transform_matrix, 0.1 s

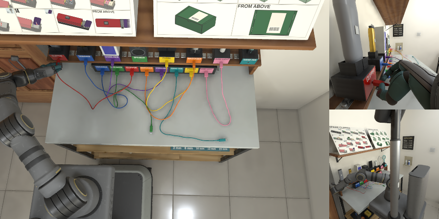R 606 166 132, 74 -27 -62, -19 -96 20, 2, tips 13 27 91, 16 45 93, 6 38 53. Base. Camera 95 -307 1145, 29 1 -96, 2 -100 0
matrix: 0.647 -0.194 0.738 0.606 0.026 -0.961 -0.275 0.166 0.762 0.197 -0.617 0.132; gripper: 0.002; thumb: 0.013 0.027 0.091; index: 0.016 0.045 0.093; middle: 0.006 0.038 0.053
base: 0.000 0.000 0.000

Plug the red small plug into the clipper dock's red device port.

matrix: 0.643 -0.057 0.764 0.609 -0.037 -0.998 -0.043 0.162 0.765 -0.001 -0.644 0.131; gripper: 0.000; thumb: 0.018 0.051 0.075; index: 0.022 0.021 0.072
